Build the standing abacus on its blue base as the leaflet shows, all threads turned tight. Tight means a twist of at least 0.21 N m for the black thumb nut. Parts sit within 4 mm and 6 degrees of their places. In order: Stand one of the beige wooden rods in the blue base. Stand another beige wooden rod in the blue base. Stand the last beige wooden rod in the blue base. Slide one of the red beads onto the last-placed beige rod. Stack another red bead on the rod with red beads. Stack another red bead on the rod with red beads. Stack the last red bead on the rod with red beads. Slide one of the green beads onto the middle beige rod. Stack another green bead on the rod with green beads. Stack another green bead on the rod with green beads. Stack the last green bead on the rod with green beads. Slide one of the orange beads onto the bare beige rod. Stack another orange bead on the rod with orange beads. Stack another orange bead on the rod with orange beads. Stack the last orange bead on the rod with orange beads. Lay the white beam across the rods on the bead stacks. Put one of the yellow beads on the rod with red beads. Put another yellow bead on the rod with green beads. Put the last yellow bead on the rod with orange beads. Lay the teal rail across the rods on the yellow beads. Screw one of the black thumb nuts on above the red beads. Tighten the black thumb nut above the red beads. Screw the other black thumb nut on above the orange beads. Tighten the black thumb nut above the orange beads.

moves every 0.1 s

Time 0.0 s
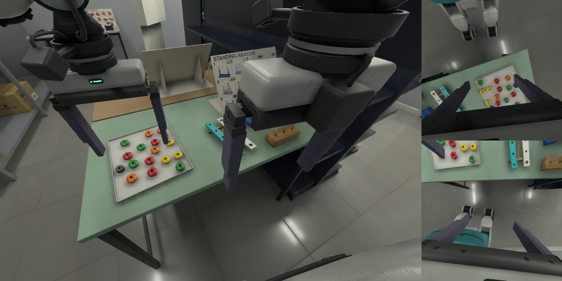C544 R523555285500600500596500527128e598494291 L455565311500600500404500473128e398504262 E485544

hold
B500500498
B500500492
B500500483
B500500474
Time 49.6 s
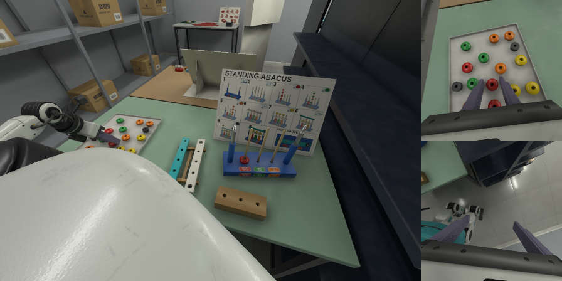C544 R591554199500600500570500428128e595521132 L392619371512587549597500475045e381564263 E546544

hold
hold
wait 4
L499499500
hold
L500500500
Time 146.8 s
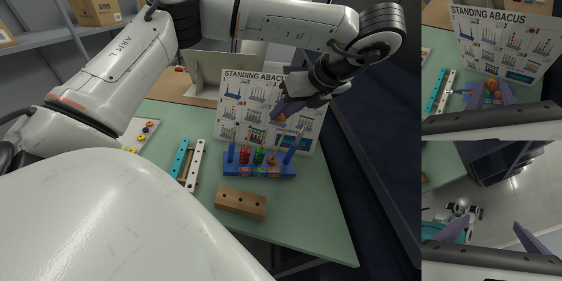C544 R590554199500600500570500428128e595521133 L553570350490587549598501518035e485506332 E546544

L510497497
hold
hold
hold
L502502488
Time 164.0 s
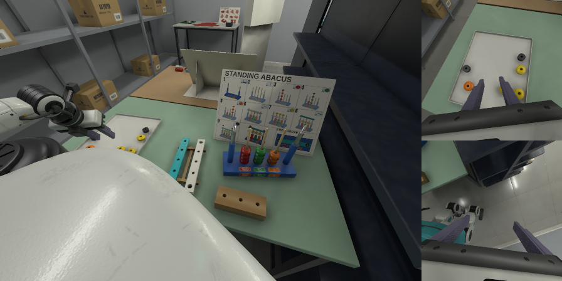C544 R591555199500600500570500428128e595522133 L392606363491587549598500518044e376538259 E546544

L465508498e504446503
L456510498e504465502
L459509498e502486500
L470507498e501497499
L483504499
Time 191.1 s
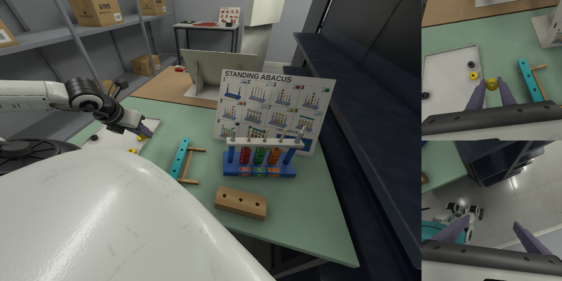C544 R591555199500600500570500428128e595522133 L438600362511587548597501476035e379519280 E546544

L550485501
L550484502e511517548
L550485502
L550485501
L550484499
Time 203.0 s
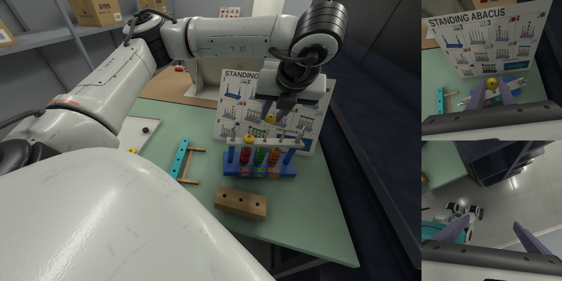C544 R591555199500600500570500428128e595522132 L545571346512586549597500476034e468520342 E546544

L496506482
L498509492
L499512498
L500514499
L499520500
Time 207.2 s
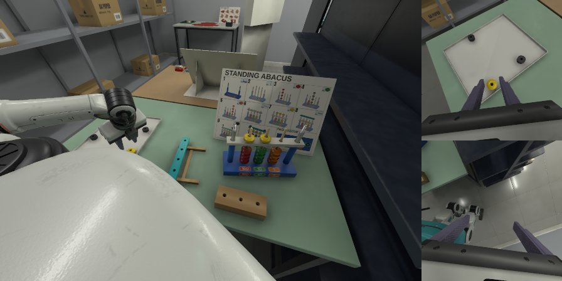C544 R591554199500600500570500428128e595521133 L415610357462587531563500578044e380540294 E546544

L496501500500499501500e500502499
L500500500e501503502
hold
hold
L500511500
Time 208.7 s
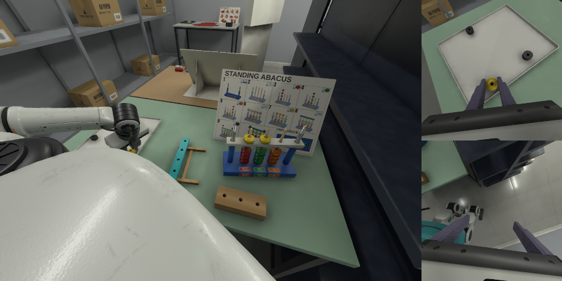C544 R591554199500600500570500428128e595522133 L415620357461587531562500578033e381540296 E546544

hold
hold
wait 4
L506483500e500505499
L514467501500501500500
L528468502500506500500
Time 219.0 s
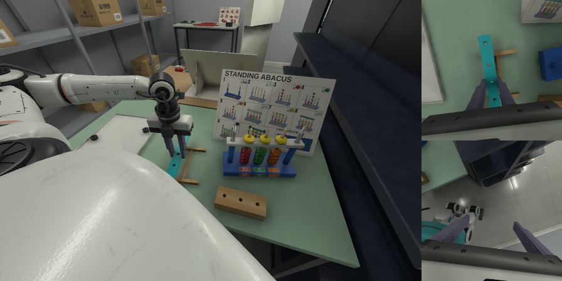C544 R591555199500600500570500428128e595522132 L468611343500600500599500487032e396537321 E546544

L517468502500510501500
L521472503500514501500
L522473504500516500500
L524473504499517500500
Re500500501 L527472504500518500500e526491519
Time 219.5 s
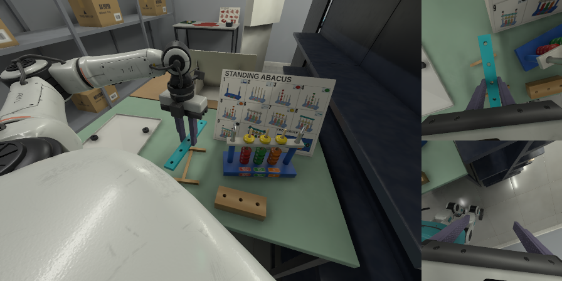C544 R591554199500600500570500428128e595522133 L481594345500600499591500458032e407536330 E546544

L528471504500518500500
L528469505500517500500
L528471504500517500500
L528471504500517499500
L528471504500517499500
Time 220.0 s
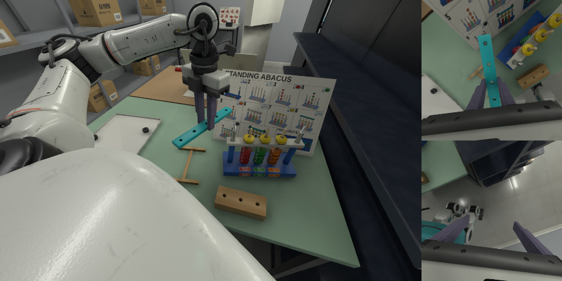C544 R591554199500600500570500428128e595521133 L495579347500600500574500433032e423530339 E546544

L528473504500517500500
L528475503501518500500
L528478501501518500500
L528481500500517500500
L530485498500517500500e529485502
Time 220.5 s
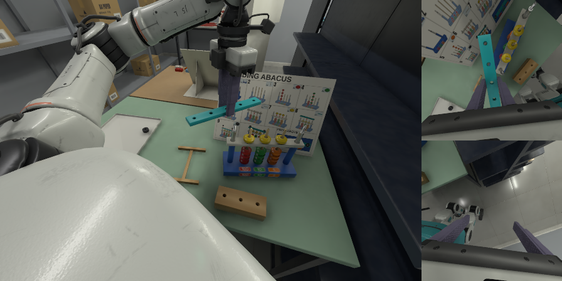C544 R591554199500600500570500428128e595522133 L510566349499600500548500412032e440523344 E546544

L534489496500517499500e530482500
L537492493500517499500e532481498
L538497491500517499500e533484497
L539502490501517499500e533489496
L538505488501517499500e534495496
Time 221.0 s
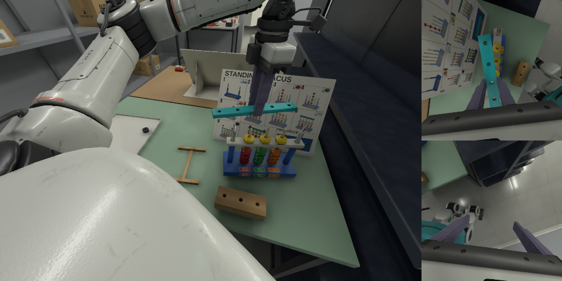C544 R591554199500600500570500428128e595522133 L533563344500600500513500401032e458514342 E546544

L536507488500517500500
L527512491500512500500
L515516495500507499500
L506511498
hold
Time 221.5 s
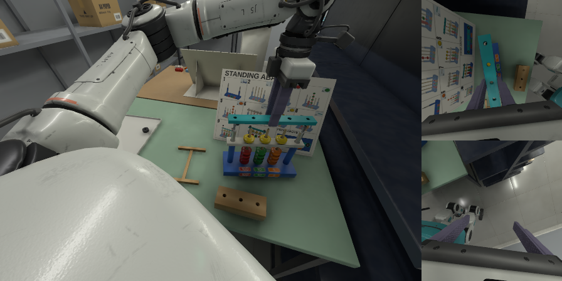C544 R591554199500600500570500428128e595522132 L543569341500600500497500400032e469516341 E546544

L500500500
hold
hold
L500502500
L501504499
L501505499
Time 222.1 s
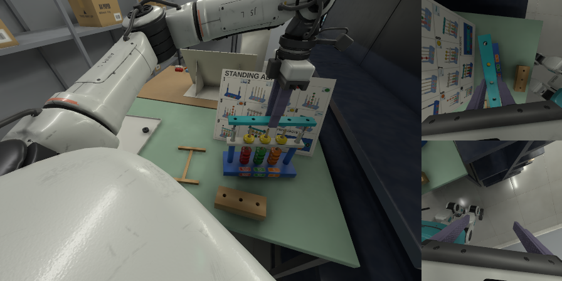C544 R591554199500600500570500428128e595522133 L543570341500600500497500400032e469517341 E546544

L501505499
L501505500
L500505500
L500505500
L500505500
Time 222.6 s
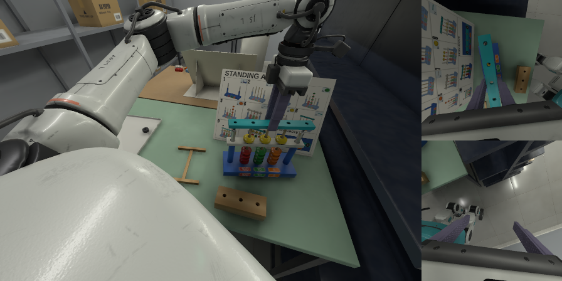C544 R591554199500600500570500428128e595522133 L543573340500600500497500400032e469518342 E546544

L500505501
L500505501
L500506500
L500506500
L500505500
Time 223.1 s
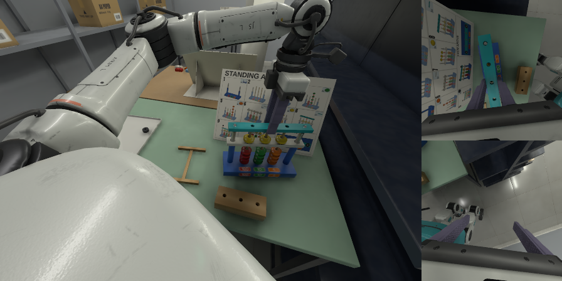C544 R591554199500600500570500428128e595522133 L543576340500600500497500400032e469519342 E546544

L500505500
L500505500
L500505501
hold
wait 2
L500501500500500500512
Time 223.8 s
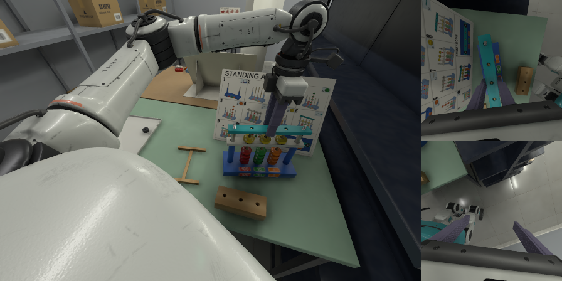C544 R591554199500600500570500428128e595522133 L543578340500600500497500400032e469520343 E546544

hold
hold
hold
hold
hold
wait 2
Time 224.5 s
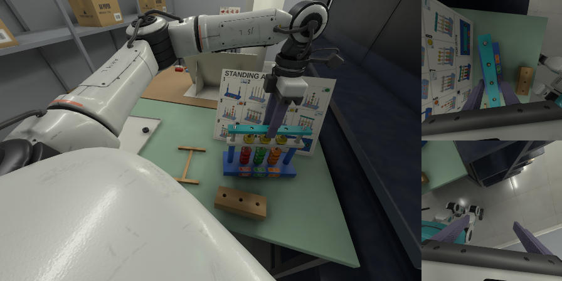C544 R591554199500600500570500428128e595522133 L543578340500600500497500400044e469520343 E546544

L495482501
L486467503500498500496
L470469506500489500500
L456481509500480501500
L449489511500477501500
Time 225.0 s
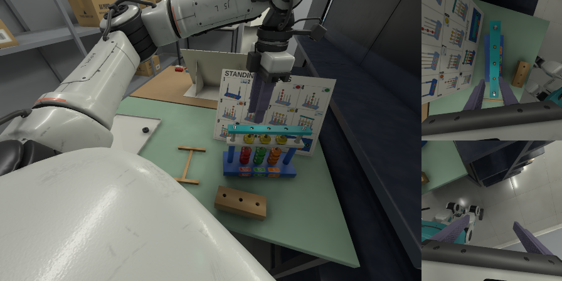C544 R591554199500600500570500428128e595522133 L528566343500600500517500401040e458517343 E546544

L447493511500477500500
L447498511500478500500e450505497
L447502511500479501500
L447506511499478501500
L448510511499477501500
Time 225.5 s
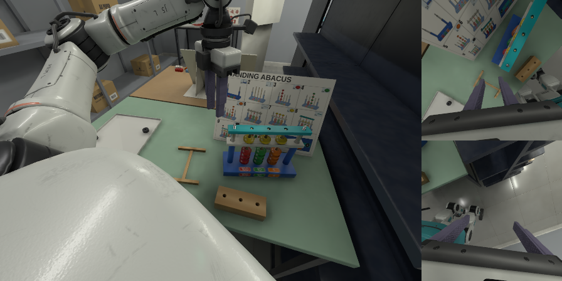C544 R591555199500600500570500428128e595522132 L499567350501600500556499417040e430521341 E546544

L448513511500477501500
L449515510500478501500
L449516510500479501500
L449517510500479501500
L450517511500478501500
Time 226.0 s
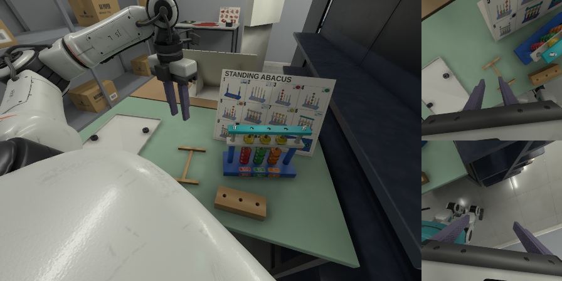C544 R591555199500600500570500428128e595522132 L471575355500600500585500448040e407533331 E546544

L450517511500478501500
L450518510500479500500
L450518510500479500500e475520472
L449517510500479501500
L450517510500479501500
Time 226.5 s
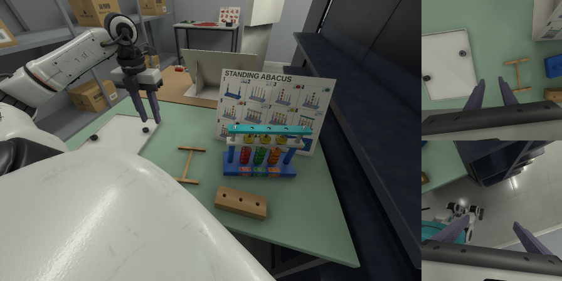C544 R591554199500600500570500428128e595522133 L443585361500600500599500486040e392543315 E546544

L450517510500478501500e480500471
L450517511500478501500e481490471
L450517511501479501500e485487475
L450516511501479501500e489491480
L449516511501479500500e492498483
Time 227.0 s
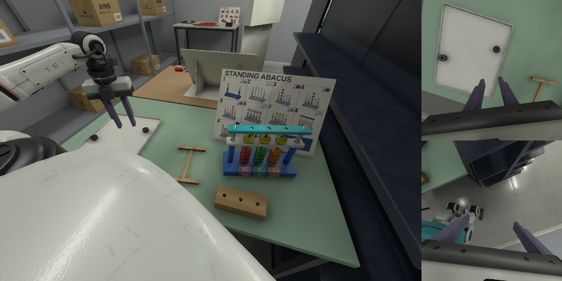C544 R591554199500600500570500428128e595522133 L418593366500600500597500524040e383540301 E546544

L450517511501479500500e494502486
L450518510500478501500e496500490
L450517510500478501500e498500495
L450517511500479501500e500502499
L450517511501479500500e501502502
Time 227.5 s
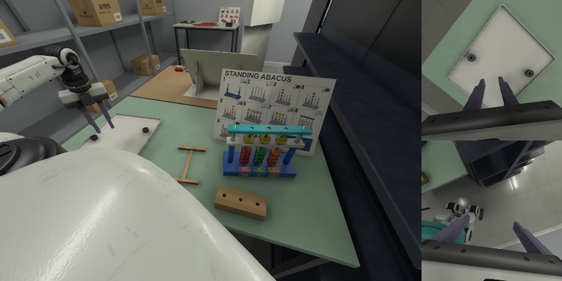C544 R591554199500600500570500428128e595522133 L390603372500600499579500561040e381541298 E546544

L451517511501479500500e503503507
L453517510500479501500
L462514509500483501500
L472509507501488501500
L486504504501494501500
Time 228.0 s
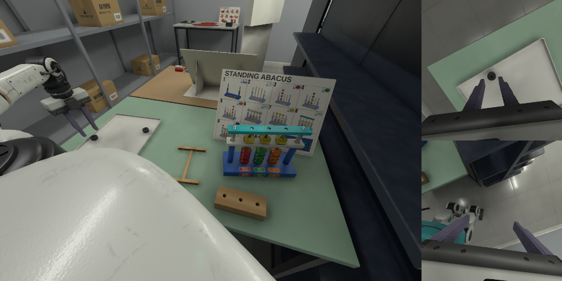C544 R591555199500600500570500428128e595522132 L367611376501600499554500584040e384541303 E546544

hold
hold
L500501500
hold
L500502500
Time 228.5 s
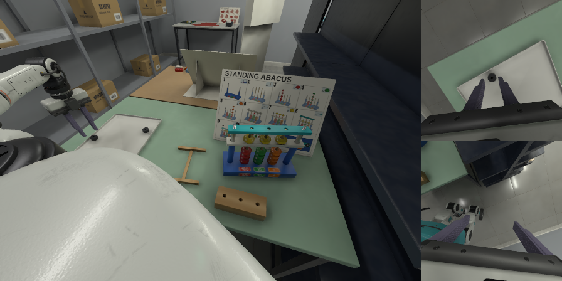C544 R591555199500600500570500428128e595522133 L366612377500600500553500585040e384541304 E546544

L500512501
L499522502
L499523502
L499518501
L500510500
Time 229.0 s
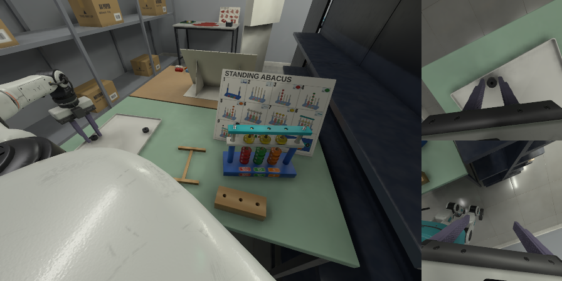C544 R591555199500600500570500428128e595522133 L366621377500600500553500585040e385543305 E546544

L500503500
hold
hold
L500500500500500500460
hold
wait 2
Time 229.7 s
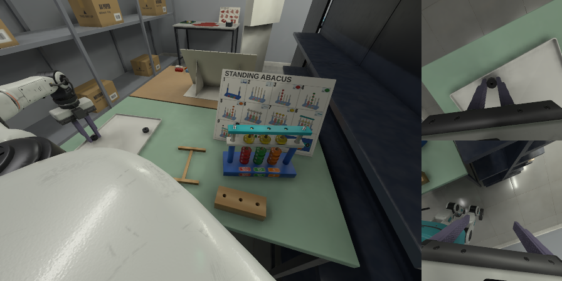C544 R591555199500600500570500428128e595522133 L366622377500600500553500585028e385543305 E546544

hold
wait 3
L506483499e497499495
L515467497e494496490
L529467494500499500500e493496487
L542475493e494498487
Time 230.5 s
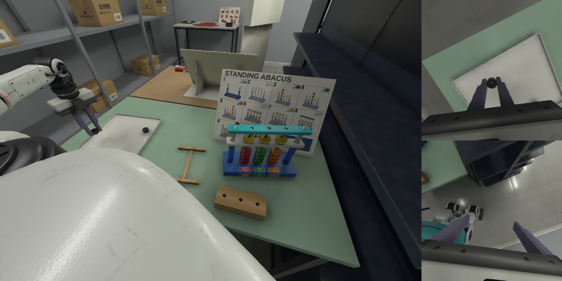C544 R591554199500600500570500428128e595522133 L375610376500600501552499585028e383542301 E546544

L549481492499499500500e496499490
L551484491499498500500e498499496
L552485491499498499500e500500500
L552485491
L552485491499499499500
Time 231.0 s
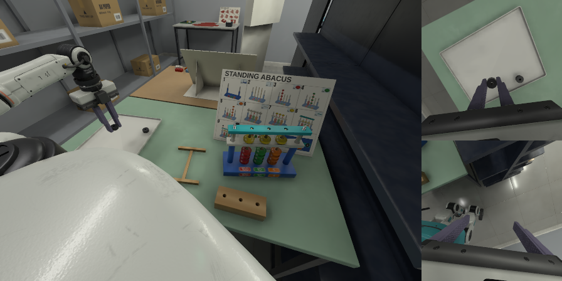C544 R591555199500600500570500428128e595522133 L403601371499600501550500587028e382541299 E546544

L552486491
L552486492500499499500
L551485492500498499500e508500516
L551485491e510501519
L551485491499499499500e514499524
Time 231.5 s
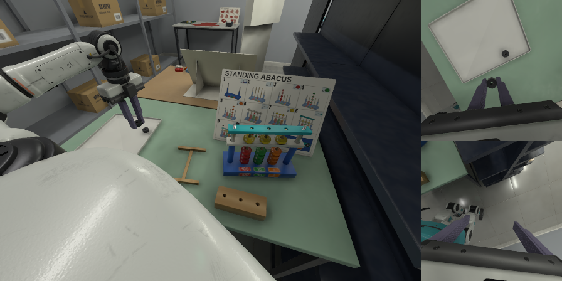C544 R591554199500600500570500428128e595522133 L428593367500600501548499588028e386540306 E546544

L551485491
L551485492500499499500
L551485492500498500500
L551485491
L551486492499499499500
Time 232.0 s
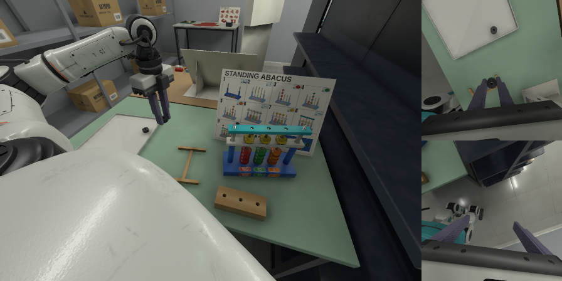C544 R591554199500600500570500428128e595521133 L459584362499600500546500589028e397537322 E546544

L551486492499499499500
L550485491500499499500
L550485489500499499500
L550485487500498500500e538489523
L549485485e539485520
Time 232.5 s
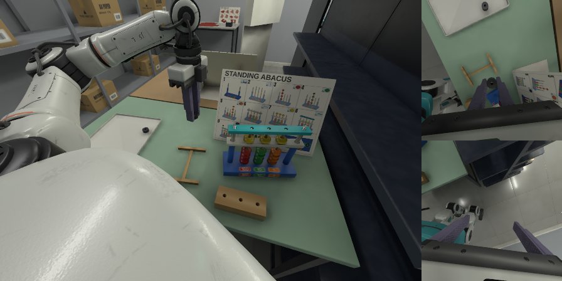C544 R591554199500600500570500428128e595522132 L487576356499600500543500590028e416533336 E546544

L548485483500499499500e540487517
L547485480500499499500
L546486477500499499500e541486511
L544487476500499499500e538478506
L536493480e530478502
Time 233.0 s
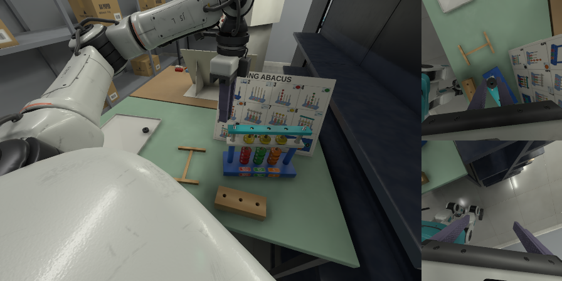C544 R590555199500600500570500428128e595522133 L512568344499600500541500591028e439524343 E546544

L527499485500499499500e520485500
L514502492e511494500
L504501498
hold
hold
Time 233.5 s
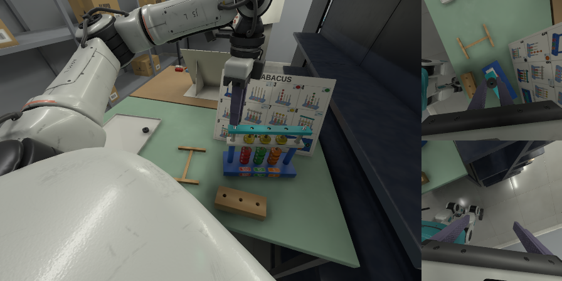C544 R591554199500600500570500428128e595522133 L517569341500600500540500591028e444520343 E546544

hold
L499502500
L499505500
L499506500
L499506499
L499505499
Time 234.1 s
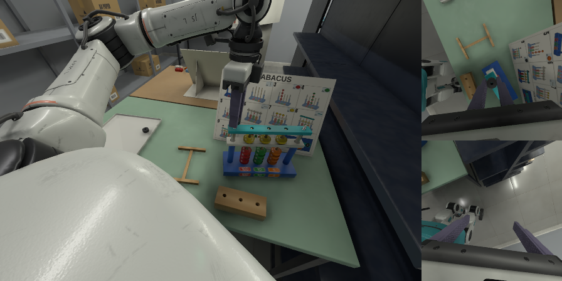C544 R591554199500600500570500428128e595522133 L517571341500600500541500591028e444521344 E546544

L500505500
L500506500
L500507500
L500505500
L500500500
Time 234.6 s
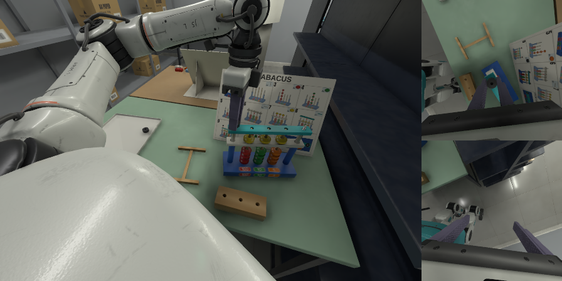C544 R591554199500600500570500428128e595522133 L517573341500600500540499591028e443522344 E546544

hold
hold
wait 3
L500500499499524500500
L500500499499549501500
L500501499500558501500
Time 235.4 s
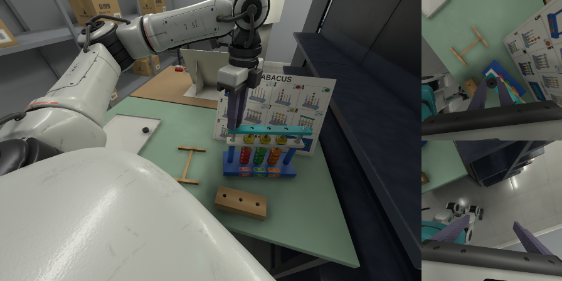C544 R591554199500600500570500428128e595522132 L517573341500600500570500571027e444523344 E546544

L500501499500558500500
L500501499500558500500
L500501499500559500500e501500500
L500501499500559500500
L500501499500559500500
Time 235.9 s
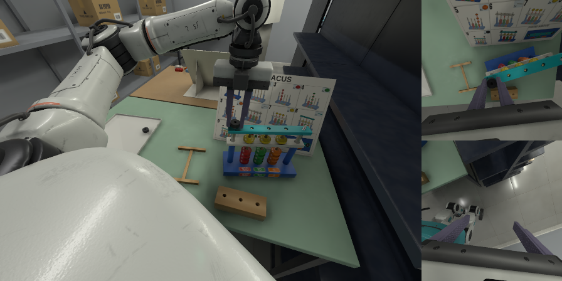C544 R591554199500600500570500428128e595522133 L517573341500600500595500470027e444524344 E546544

L500501499500559500500
L500501499500558500500
L500501499500558500500
L500501499500559500500e500501500
L500501499500559500500
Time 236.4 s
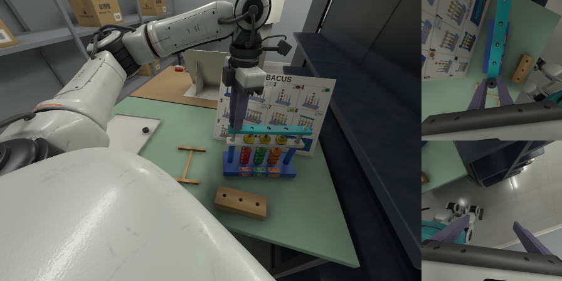C544 R591554199500600500570500428128e595522133 L517573341500600500526500403027e445526345 E546544

L499501499500558500500
L499501499500558500500
L499501499500558500500
L499501499500558500500
L499501499500558500500e500500500
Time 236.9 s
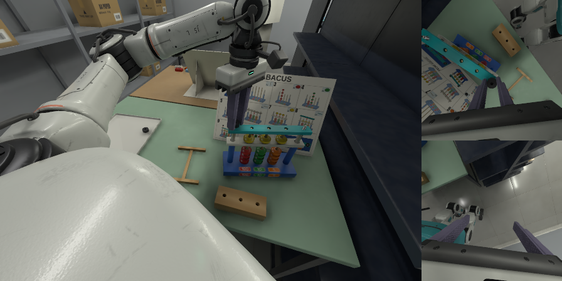C544 R591554199500600500570500428128e595521133 L517573341500600500419500442027e446529345 E546544

L499501499500558500500e498494499
L499501499500558500500
L499501500500558500500e499500500
L499501500500558500500
L499501500500558500500
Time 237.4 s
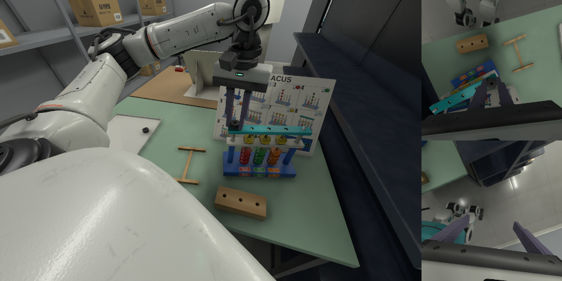C544 R591555199500600500570500428128e595522133 L517574341500600500412500547027e445528345 E546544

L499501500500554500510
L500501500500534500500
L500501500500512500500
hold
hold
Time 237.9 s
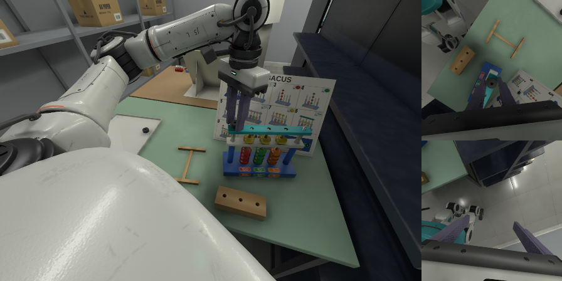C544 R591555199500600500570500428128e595522133 L517574341500600500447500585037e445530345 E546544

L500500500
L500499500500496500500e499495499
L500499500500476500500
L500499500500455500500
L500500500500446500500
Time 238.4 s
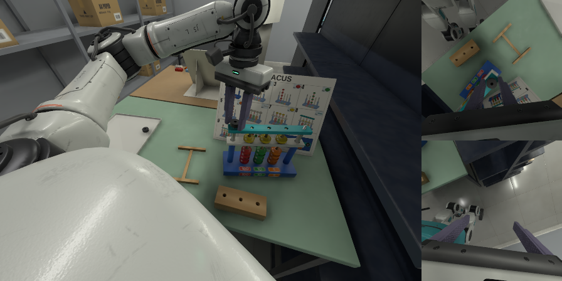C544 R591554199500600500570500428128e595521133 L517573341500600500427500569037e445527345 E546544

L500500500500445500500
L500500500500445500500
L500500500500444500500e498493499
L500500500500444500500
L501499500500444500500
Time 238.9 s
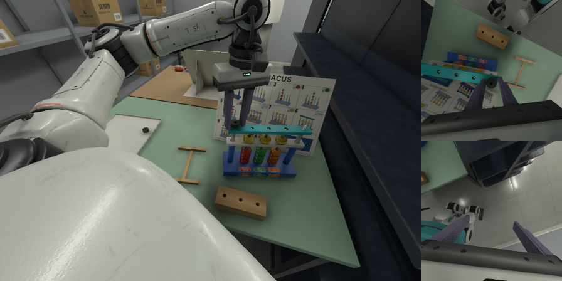C544 R591554199500600500570500428128e595521133 L517573341500600500404500471037e445526345 E546544

L500500500500444500500
L500500500500445500500
L500500500500445500500
L500500500500444500500e498495499
L500500500500444500500
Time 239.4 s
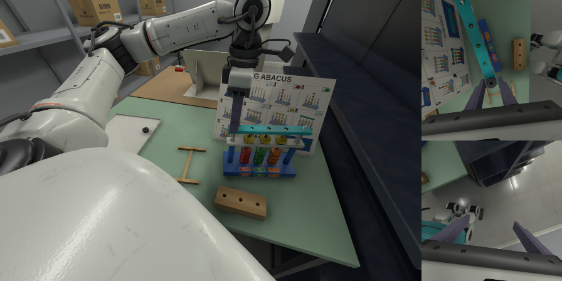C544 R591554199500600500570500428128e595522133 L517574341499600499489499401037e444525344 E546544

L500500500500444500500
L500500500500444500500
L501500500501445500500
L501500500501445500500e499494499
L500499500500444500500
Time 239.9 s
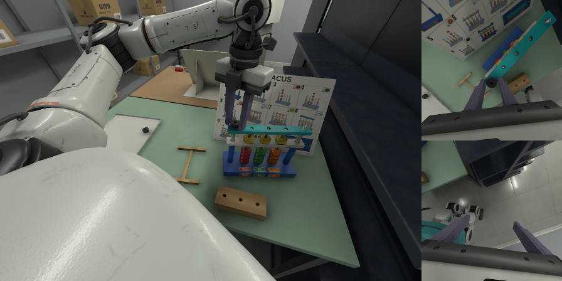C544 R591555199500600500570500428128e595522133 L517574341500600500581500442037e444523344 E546544

L499499500500444500500
L500500501500444500500
L500501500500445500500
L500500500500445500500e498493498
L500500500500444500500
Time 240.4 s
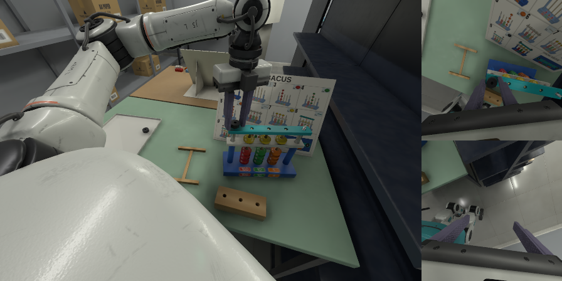C544 R591555199500600500570500428128e595522132 L517574341500600500590500543037e443521343 E546544

L501499500500448500463
L501500500500468500500
L500500500500489500500
hold
hold
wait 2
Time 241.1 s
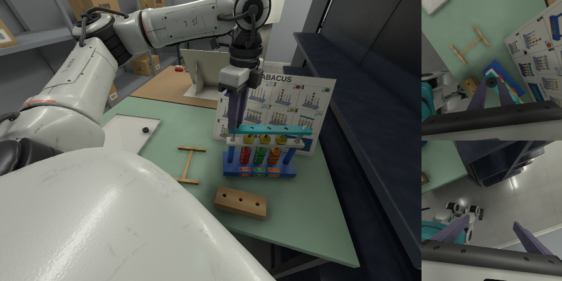C544 R591554199500600500570500428128e595522133 L517573341500600500559500581029e443520343 E546544

hold
L499500500500525500500
L499500500500549500500
L499500500500557500500
L500500500500558500500e502503501
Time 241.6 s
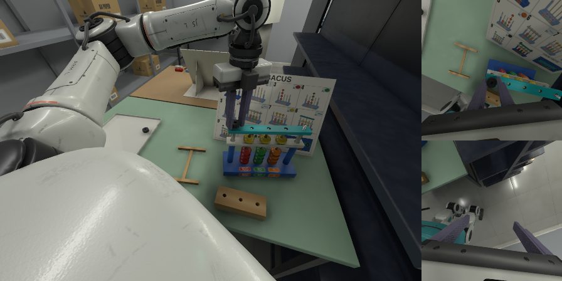C544 R591554199500600500570500428128e595522133 L517573341500600500594500535029e443521344 E546544

L500500500500558500500
L500500500500558500500
L500500500500558500500e500501500
L500500500500558500500
L500500500500558500500
